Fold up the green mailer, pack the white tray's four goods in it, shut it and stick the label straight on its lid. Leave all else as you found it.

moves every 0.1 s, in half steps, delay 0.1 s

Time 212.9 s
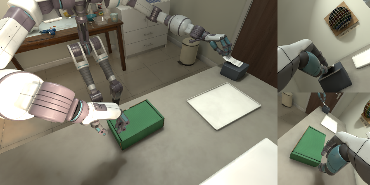C543 R469620332500600500591500540030t521533653i530584655m506583654e345580364 L633626472547564439461577551000t522452654i530435654m506438654e527605607

L474432488
L454444469
L431468450500502500500t501488497i499508498m501504499
L418488436t501489497i499507498e489532485
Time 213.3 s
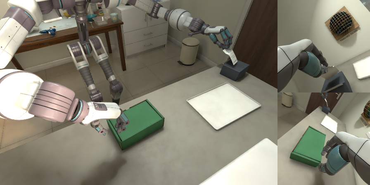C543 R468620332500600500591500540030t521533653i530584655m506583654e345580364 L626614469547565440460576551000t522452653i530435654m505438654e529598610

L412500429498502500500e485546476
L412500429498502500500e484550470
L409500430t501487495i500508497e485552466
L409500430500504500500t501485495e486550462
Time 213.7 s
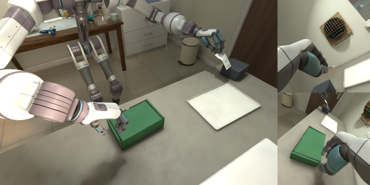C543 R469620332500600500591500540030t521533653i530584655m506583654e345579364 L608613454546564439461577551000t522452654i530436655m506438655e526607606

L410502428t501484494i499509496e487550458
L412500429
L409502430t501486495i499508497m500504498
L409500430500504500500t501485495i500509497
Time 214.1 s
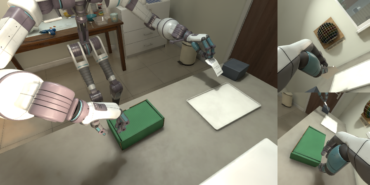C543 R469620332500600500591500540030t521533653i530584655m506583654e345579364 L590614440546564439462577552000t521451653i529435654m506438655e523618597

L410500428e488548442
L412500429i500510496e485548437
L411500431500502502500t501487496i499508497e478552434
L409500430500504502500t501486495i499509496e473552430
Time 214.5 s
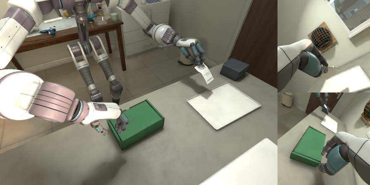C543 R469620332500600500591500540030t521533653i530584655m506583654e345580364 L572614425545564438463577552000t521451653i530436655m506438655e519629584

L409502430t501485495e471552428
L416500434t501487496i500508497e471546430
L446500457500502500500t501489496i500507497m501503498
hold
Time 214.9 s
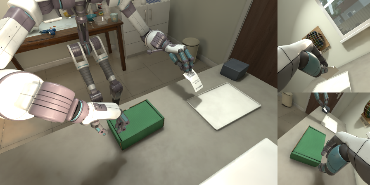C543 R468620332500600500591500540030t521533653i530584655m506583654e345580364 L554614412543565437463576553000t521451653i530436655m506438655e513639569

L498500502
Lt501489497i499506498
L495500497
L465502472
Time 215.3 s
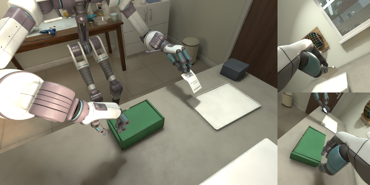C543 R469620332500600500591500540030t521533653i530584655m506583654e345580364 L553614411543565437463576553000t521451653i530436654m506438654e513640567

L430502445500502500500
L411500431t502489496i500508497e453544420
L408498428i500507497e451540415
L409500430500502500500
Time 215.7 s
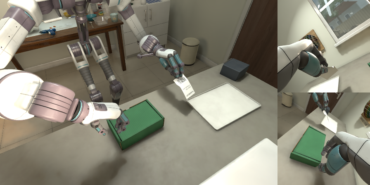C543 R468620332500600500591500540030t521533653i530584655m506583654e345580364 L539615400543565437464576553000t521451653i530435655m506438655e506647556

L409500430i499507497
L409500430498504500500t501490497
L409500430e441522423
L409500430e445516424
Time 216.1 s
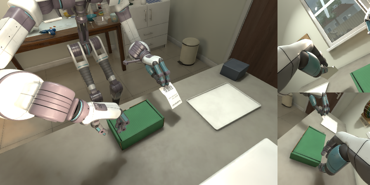C543 R469620332500600500591500540030t521533653i530584655m506583654e345580364 L521615386542564436465577554000t521451653i529436654m506438654e494654539

L409500430500502500500t502489497e466506425
L409500430500504500500e506492428
L411500433e543478426
L411500433t502487495i500508497e557468421
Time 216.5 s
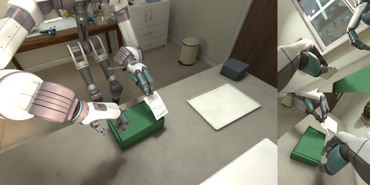C543 R468620332500600500591500540030t521533653i530584655m506583654e345580364 L502615371541564435466577554000t521451653i529436654m506438654e487655523

L416504436500504502500t502486495i500509497m500504498e536472422
L448518458e512486458
L479536483t502486495e497502497
L492540508496502499500t502489497i500506498e492508527
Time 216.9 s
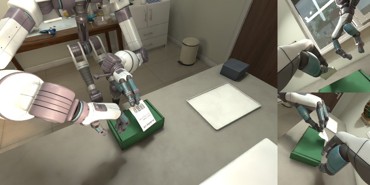C543 R468620332500600500591500540030t521533653i530584655m506583654e345580364 L488618360541564435466577554000t521450653i530438654m506438654e494650509

L491540523493500496500t501490497i500502499m500502499
L488540526491500494500t501495498i500502499m500498500
L486540524490500492500
L487540520488500491500t502492497i499505498m500499500
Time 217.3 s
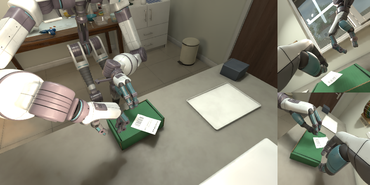C543 R469620332500600500591500540030t521533653i530584655m506583654e345580364 L486625364542560432468580551000t520449653i530437654m506439653e491653516

L488538516487500493500t502488496i499508497m500501499
L492532510489500493500t503487496m500502499e492506527
L494526507491500494500
L499514504t502490497i500507498m500501500
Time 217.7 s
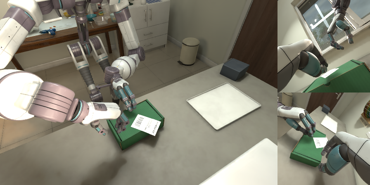C543 R468620332500600500591500540030t521533653i530584655m506583654e345580364 L484632367545552427473586544000t520448652i530437654m506439653e488655524

Lt501499500i500501500m500498501
Lt501500500
Lt501500499i500500499
hold
Lt501498499
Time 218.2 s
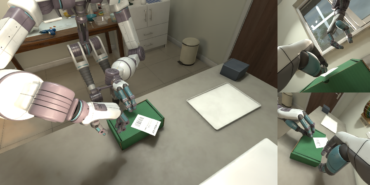C543 R469620332500600500591500540030t521533653i530584655m506583654e345580364 L484633367546550426473587542000t520450653i530436655m506437654e488655526

L502490502t501499499i500499500m500499500
L503470507t501507501i500491502m500491501
L504452509t501517501i501484502m500481501
L506446512t501520501i500482500m500485500e513494495
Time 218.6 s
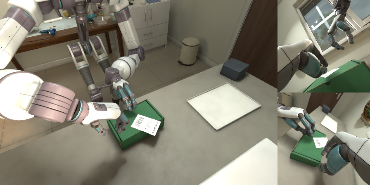C543 R469620332500600500591500540030t521533653i530584655m506583654e345580364 L485631368546550426473587542000t520451652i530434655m506435654e488655525

L504456509i500485499m500485500e513494495
L503476505e509496496
Lt500502500i499496500
L500500500
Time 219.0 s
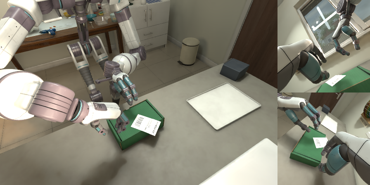C543 R469620332500600500591500540030t521533653i530584655m506583654e345579364 L485622370545550426473586543035t521470653i530414655m506415655e490654524

hold
hold
R498500502 L498500502 B502501500
R493500505 L493500505 B504502500
R488500506 L488500506 B506503500
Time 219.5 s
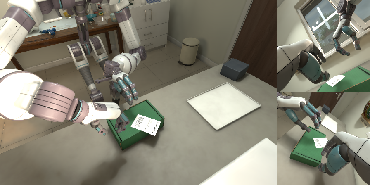C543 R468620332500600500591500540030t521533653i530584655m506583654e345580364 L485622370546550426474587542037t521471653i530413655m506413655e490654524

R486502507 L488502508 B507503500
R483500511 L484500509 B509504500
R481500512 L479500512 B510505500
R479500512 L477500513 B512506500
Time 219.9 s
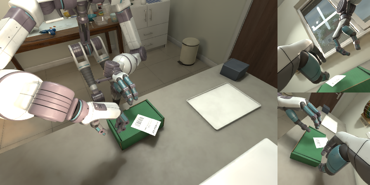C543 R468620332500600500591500540030t521533653i530584655m506583654e344580363 L485622370546550426474587543037t521471653i530413655m506413655e491655524

R477502513 L476500515 B513506500
R474500515 L474500515e490504508 B514506500
R472500516 L472500514 B515506500
R470500516 L472500516 B515507500
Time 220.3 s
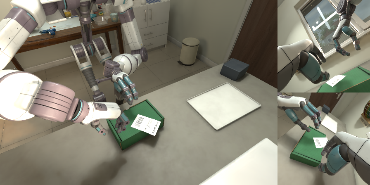C543 R468620332500600500591500540030t521533653i530584655m506583654e344579362 L485622370546550426474587543037t521471653i530413655m506413655e493656523

R471500518 L472500516 B515507500
R472500516 L471500518 B515507500
R473498519e470488507 L472498516 B515507500
R474502515 L474500515 B514507500
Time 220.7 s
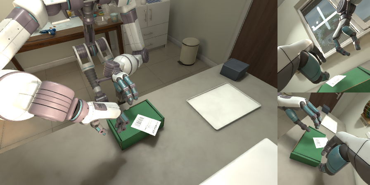C543 R468620332501600499592500540030t521533653i530584655m506583654e343578360 L485622370545550426473587543037t521471653i530413655m506413655e495657521

R476500515 L477500513 B513506500
R477500513 L477502513 B512506500
R479498512 L479500512e493502505 B511505500
R481500510 L481500510e495502503 B510504500
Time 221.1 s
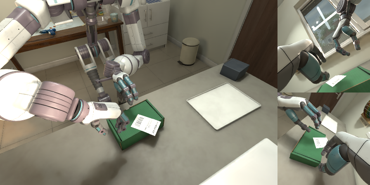C543 R469620332500600500591500540030t521533653i530584655m506583654e342577359 L485622369545550426473586543037t521471653i530413655m506413655e497658520

R486500509 L488498510 B508503500
R488500506 L488500506 B506503500
R493500505 L491500504 B504502500
R495500503
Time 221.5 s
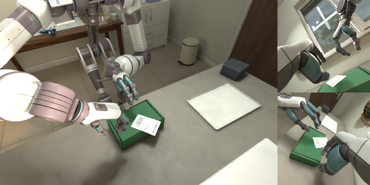C543 R469620331500600500591500540030t521533653i530584655m506583654e342576358 L486622369546550426473586543037t521471653i530413655m506413655e499658519

hold
hold
hold
hold
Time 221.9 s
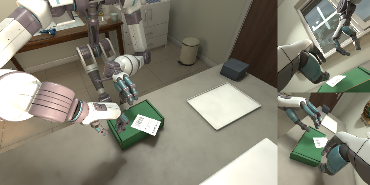C543 R468620332500600500591500540030t521533653i530584655m506583654e342576358 L485622369546550426474587543037t521471653i530413655m506413655e499658519

L521498505499514496500
L541494509498530489500
L557494513499538487500
L557492513498538489500e646446545
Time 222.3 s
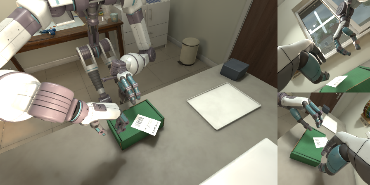C543 R468620331500600500591500540030t521533653i530584655m506583654e342576358 L490621370538548421483588545037t521471653i530413655m506413655e509656523

L553492512496538489500e642436542
L551492509497538487500e632430542
L553494510499540487500e615428542
L555492510499540487500e597430540
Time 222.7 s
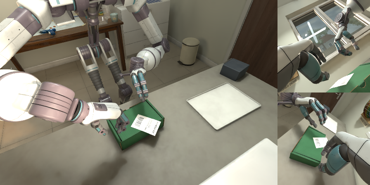C543 R469620331500600500591500540030t521533653i530584655m506583654e342576358 L499620372520544412503589545037t521471653i530413655m506413655e537644532

L556492508499538487500e576442538
L556490506496538489500e543460534
L552492508498538489500e505490532
L552496508499538487500e471518520
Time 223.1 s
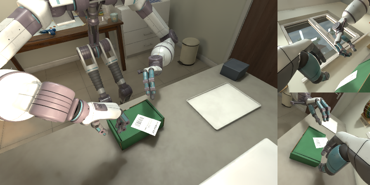C543 R469620332500600500591500540030t521533653i530584655m506583654e342576358 L510617374499542409522589541037t521471653i530413655m506413655e552632539

L549496503499538487500e459534501
L546498498499538487500e474524478
L539502490498538489500
L533504483498538489500
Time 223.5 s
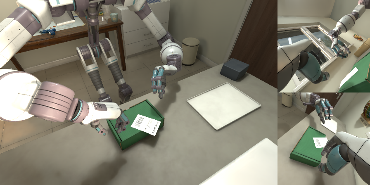C543 R469620332500600500591500540030t521533653i530584655m506583654e342576358 L518617375479542412541586531037t521471653i530413655m506413655e547636540

L524508475499538487500
L516510467499536487500
L507516461499536487500
L502520453499538487500
